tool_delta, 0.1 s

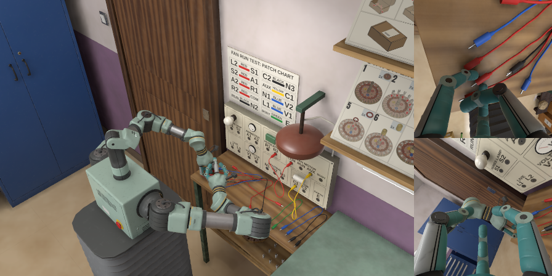R -54 1336 1448, -8 -14 99, -1 99 14, 39, tips 0 -28 146, 24 14 146, -24 14 147. L -86 1533 1586, 25 97 -8, 91 -26 -32, 28, tips 0 -28 102, 16 -9 146, -16 -9 146. Base. Camera 1551, -4 63 78, 100 7 0

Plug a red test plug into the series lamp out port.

R500500500500500500501t500500500i500500500m500499499 L499499503500500500502t500500500i501498500m499497501 B500500500
